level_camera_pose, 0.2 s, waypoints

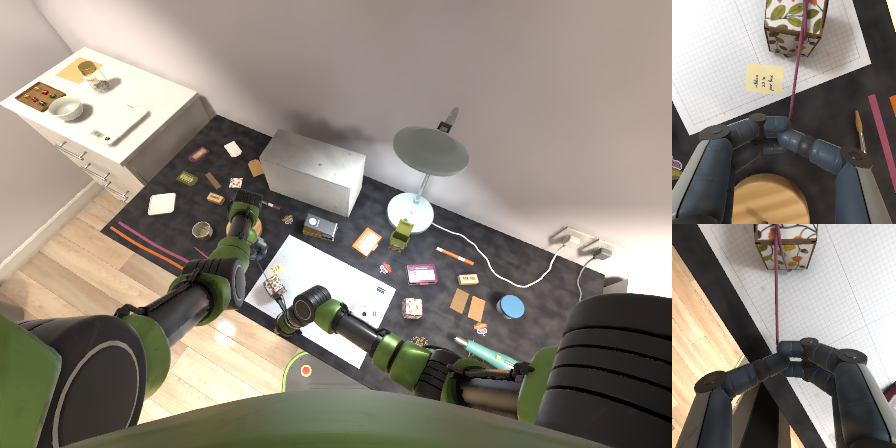R -136 969 178, -11 97 21, 79 -5 62, 0, tips 0 -3 128, 12 2 131, -12 2 131. L -270 968 383, 20 96 -19, -82 6 -57, 0, tips 0 3 128, 12 -3 131, -12 -2 131. Base. Head 0 62. Camera 1015, 0 88 47, 100 0 0
R466742295489597521579495562000t500500500i500500500m500500500 L432742346520596481418506443000t500500500i500500500m500500500 B500500500 E500500

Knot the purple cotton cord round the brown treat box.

R468742294t500507496i500493496m500493496 L432742347t500493495i500508495m500507495
